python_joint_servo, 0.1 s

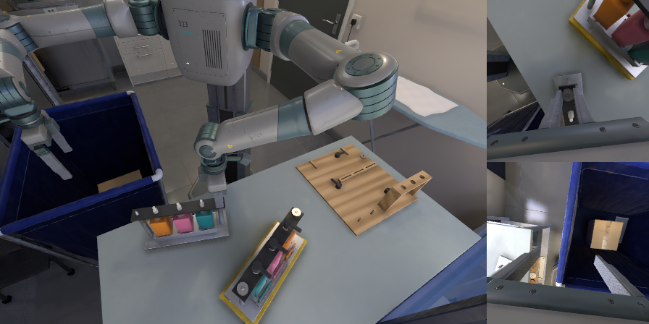R joints 85 57 -93 109 -95 84 -83, 565 -341 229, 0 0 -100, -70 -71 0, 128. L joints 97 39 -120 118 83 -65 -163, 515 194 174, 0 0 -100, 88 47 0, 25. Torso joints 856. Base. Camera 865 381 789, -64 -20 -74, -30 95 1
right.servo_j([1.480, 1.001, -1.616, 1.899, -1.660, 1.472, -1.456])
right.gripper.move(0.128)
left.servo_j([1.701, 0.678, -2.094, 2.060, 1.443, -1.133, -2.837])
left.gripper.move(0.025)
torso.move(0.856)
base.move(0.000, 0.000, 0.000)

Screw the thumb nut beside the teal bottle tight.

left.servo_j([1.699, 0.678, -2.090, 2.060, 1.444, -1.136, -2.777])
left.gripper.move(0.037)
